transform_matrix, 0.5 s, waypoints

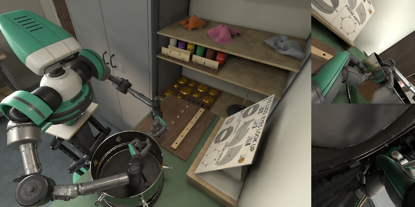R 469 -31 118, 23 97 0, -82 19 -54, 2, tips 18 34 106, 20 57 108, 7 44 63, -10 42 56, -22 42 51. L 485 10 117, -24 -97 0, -97 24 0, 0, tips 16 -38 124, 16 -53 125, 6 -45 63, -10 -43 56, -22 -42 51. Base. Camera 671 -489 833, -24 69 -68, 94 33 0
right matrix: 0.523 -0.820 0.233 0.469 -0.130 0.194 0.972 -0.031 -0.842 -0.539 -0.005 0.118; gripper: 0.002; thumb: 0.018 0.034 0.106; index: 0.020 0.057 0.108; middle: 0.007 0.044 0.063; ring: -0.010 0.042 0.056; little: -0.022 0.042 0.051
left matrix: 0.001 -0.971 -0.238 0.485 0.004 0.238 -0.971 0.010 1.000 0.000 0.004 0.117; gripper: 0.000; thumb: 0.016 -0.038 0.124; index: 0.016 -0.053 0.125; middle: 0.006 -0.045 0.063; ring: -0.010 -0.043 0.056; little: -0.022 -0.042 0.051
base: 0.000 0.000 0.000

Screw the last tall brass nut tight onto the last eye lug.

right matrix: 0.621 -0.748 0.234 0.469 -0.152 0.177 0.972 -0.031 -0.769 -0.639 -0.004 0.118; gripper: 0.006; thumb: 0.018 0.031 0.107; index: 0.019 0.060 0.108; middle: 0.007 0.045 0.063; ring: -0.010 0.043 0.056; little: -0.021 0.041 0.051
left matrix: 0.155 -0.958 -0.241 0.484 -0.036 0.238 -0.971 0.009 0.987 0.159 0.002 0.118; thumb: 0.017 -0.051 0.119; index: 0.019 -0.041 0.121; middle: 0.006 -0.045 0.062; ring: -0.011 -0.043 0.056
